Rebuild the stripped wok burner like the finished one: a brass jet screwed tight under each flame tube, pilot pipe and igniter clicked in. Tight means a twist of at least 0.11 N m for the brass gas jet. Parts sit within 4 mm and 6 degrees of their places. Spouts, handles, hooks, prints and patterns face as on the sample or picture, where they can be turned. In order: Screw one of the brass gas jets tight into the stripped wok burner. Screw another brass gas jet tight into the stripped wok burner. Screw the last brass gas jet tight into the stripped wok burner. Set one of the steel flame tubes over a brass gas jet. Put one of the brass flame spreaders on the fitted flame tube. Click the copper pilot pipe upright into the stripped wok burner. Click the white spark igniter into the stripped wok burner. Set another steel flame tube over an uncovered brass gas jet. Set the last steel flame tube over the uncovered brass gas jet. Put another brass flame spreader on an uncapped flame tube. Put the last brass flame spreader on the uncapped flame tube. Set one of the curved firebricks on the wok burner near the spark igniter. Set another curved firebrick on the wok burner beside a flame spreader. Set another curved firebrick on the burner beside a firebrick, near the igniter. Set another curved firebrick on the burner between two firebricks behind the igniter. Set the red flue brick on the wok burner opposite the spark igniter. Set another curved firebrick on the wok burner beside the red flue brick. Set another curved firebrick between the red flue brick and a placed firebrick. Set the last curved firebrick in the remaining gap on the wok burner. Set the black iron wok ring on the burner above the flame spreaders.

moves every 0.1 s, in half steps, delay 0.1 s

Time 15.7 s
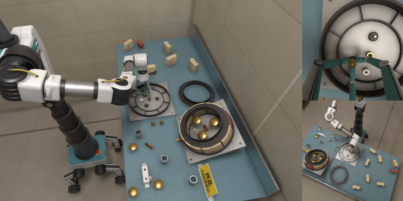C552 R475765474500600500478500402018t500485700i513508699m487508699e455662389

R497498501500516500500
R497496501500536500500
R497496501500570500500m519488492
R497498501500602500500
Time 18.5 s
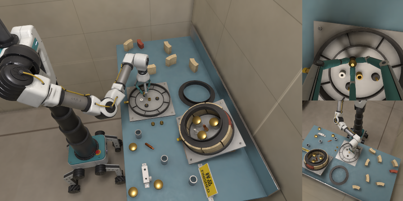C552 R475765474499600500594501465017t500485700i513508699m487508699e430699394

R497498501498634499500e456528534
R497500501498626499500t500512496i485492494m514490494
R498498499498590499500t500504499i495497499m505497499
R498498499498548499500t500499500i501500500m500501500
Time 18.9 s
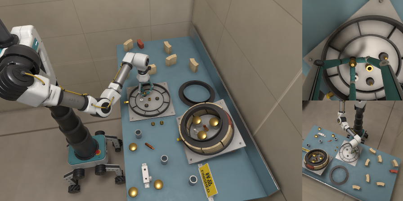C552 R475765474500600500538500407018t500484700i514508699m487508699e421705401

Rt500499500i501501500m499501500
R497500501499496497500t500499500i501502500m498501500
R497498501501454498500t500499500i501502500m497501500
R499498502500410500500t500495499i504503500m495502500e537480471
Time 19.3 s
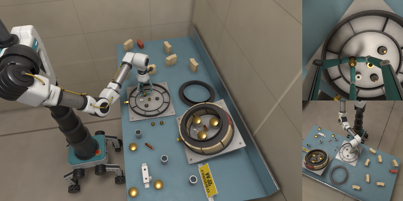C552 R475765474500600500538500407023t500482700i516509700m485509700e421705401

R499498502500378500500t500494499i504503500
R500498500500366500500i503502500m497502500
R497498501500364500500t500499500
R497496501500362500500e549462469
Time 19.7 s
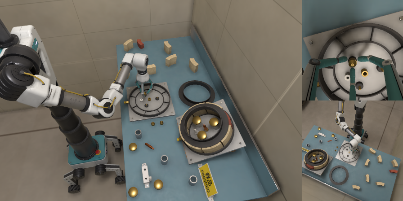C552 R475765474501600500586499450033t500476699i519512700m481511700e427702396

R496498502499362502500
R499498502499362502500
R499498502501364503500
R499498502502364501500e542456481
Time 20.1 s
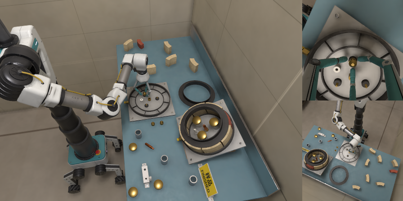C552 R475765474501600499596500529033t500477699i519512700m481512700e434695392

R497498501500364500500
R497498501500362500500
R497498501499362502500
R499498502499362502500
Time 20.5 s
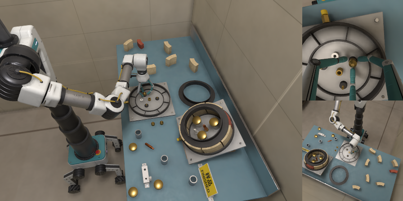C552 R475765474500600500534500594033t500477699i519512700m481512700e442686388

R499496502500364500500
R499496502500364500500
R497498501500362500500e528458496
R497498501500362500500
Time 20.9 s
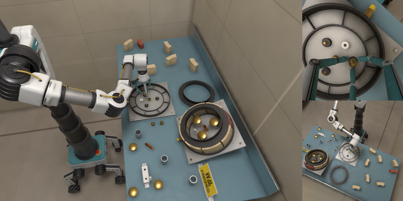C552 R475765474500600500455500589033t500477699i519512700m481512700e447680387

R497498501500362500500
R497498501500364500500
R497498501500364500500
R498498503500362500500
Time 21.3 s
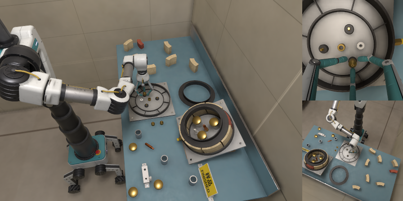C552 R475765474500600500404500527033t500477699i519512700m481512700e450673387

R499496502500362500500
R499498502500362500500e515462509
R497498501500362500500
R497498501500362500500
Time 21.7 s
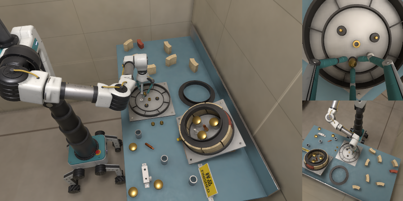C552 R475765474500600500415500448033t500477699i519512700m481512700e453667388

R497498501500362500500
R497498501500372500500t500502500i497498500m502498500
R499498502500410500500t500504500i496497500m504497500
Rt500504500i496497500m504497500
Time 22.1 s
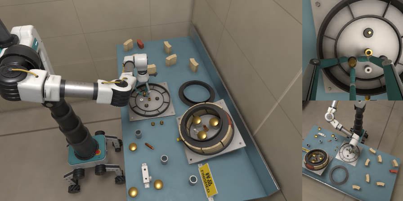C552 R475765474500600500472500404028t500479699i517510700m482510700e454663389

Rt500504500i496497500m504497500
Rt500504500i495498500m504497500
Rt500504500i495498500m505498500
Rt500501500i498499499m502499499
Rt500505498i492495496m509495496
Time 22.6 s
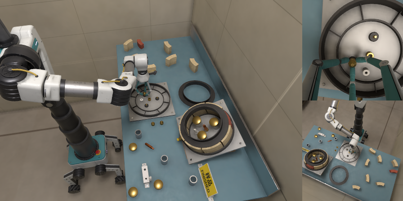C552 R475765474500600500479500402018t500484699i513507699m487508699e455663389

Rt500511496i484491493m516491493
Rt500514495i480488492m520488492
R496496502498502499500i481489492m519489492
R496496502498516499500
R496496502500534500500
R497496501501570498500
R497496501501602498500e496516495
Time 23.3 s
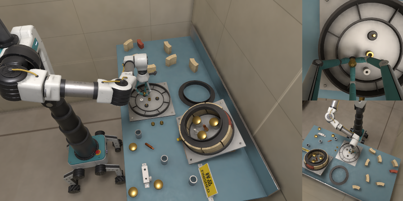C552 R475765474500600500471500404018t500484699i513507699m487508699e454663389

R499498502500622500500
R499498502500630500500
R499496502500632500500
R499496502500632500500
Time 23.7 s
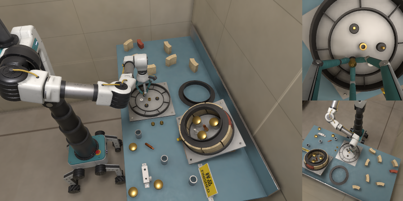C552 R475765474500600500418500442018t500485699i513507699m487508699e453667388

R499496502500632500500
R499498502500632500500e487528499
R497498501498634499500i480490492m518488492
R497498501498634499500
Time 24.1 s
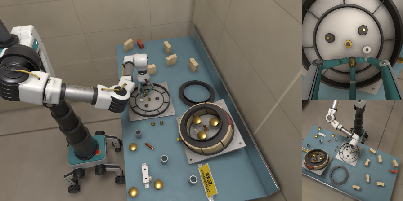C552 R475765474500600500404500527018t500485698i513507699m487508699e450674387

R497498501500634500500
R497498501500632500500
R498498499500632500500
R499498502498632499500e480532506
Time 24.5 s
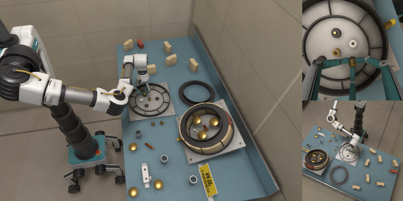C552 R475765474500600500444500583017t500485698i513507699m487507699e447679387

R497498501498632499500
R498498499500632500500
R498498499500632500500
R498498499500634500500
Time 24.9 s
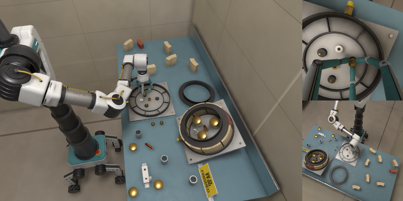C552 R475765474500600500529500596017t500485698i513508699m487508699e442687388

R497498501498634499500e471534513
R497498501498626499500t500510497i485492495m514491495
R497498501500590500500t500503499i495497498m505497498
R497498501500548500500t500499500i500501500m499500500
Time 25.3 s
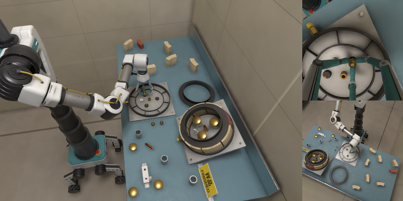C552 R475766474500600500587500549018t500485698i513508699m487508699e437692390

Ri501501500m499500500
R497498501500496500500t500498500i501501500m498501500
R497498501500456500500t500498500i501501500m498501500
R497498501500416500500t500496500i503502500m496502500
